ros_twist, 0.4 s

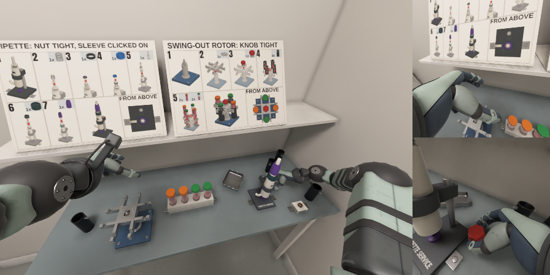R 485 -413 31, -12 60 -79, 98 18 -1, 37, tips 13 15 105, 19 64 106, 5 64 105, -8 34 55. L 426 132 342, 43 -47 -77, -74 -67 0, 72, tips 12 3 105, 20 -81 105, 5 -81 105, -8 -34 56. Base. Head -12 35. Camera 140 -20 610, 80 -17 -58, -21 -98 0

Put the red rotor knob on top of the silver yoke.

right_twist: {linear: {x: 0.000, y: 0.000, z: 0.007}, angular: {x: 0.00, y: 0.00, z: 0.00}}
right_gripper: {position: 0.017}
right_thumb: {thumb_x: 0.000, thumb_y: 0.013, thumb_z: -0.002}
right_index: {index_x: 0.000, index_y: -0.008, index_z: -0.002}
right_middle: {middle_x: 0.000, middle_y: -0.004, middle_z: -0.002}
right_ring: {ring_x: 0.000, ring_y: 0.000, ring_z: -0.004}
left_twist: {linear: {x: 0.000, y: 0.000, z: 0.000}, angular: {x: 0.00, y: 0.00, z: 0.00}}
left_gripper: {position: 0.072}
left_thumb: {thumb_x: 0.000, thumb_y: 0.000, thumb_z: 0.000}
left_index: {index_x: 0.000, index_y: 0.000, index_z: 0.000}
left_middle: {middle_x: 0.000, middle_y: 0.000, middle_z: 0.000}
left_ring: {ring_x: 0.000, ring_y: 0.000, ring_z: 0.000}
cmd_vel: {linear: {x: 0.000, y: 0.000}, angular: {z: 0.000}}
head: {pan: 0.00, tilt: 0.00}
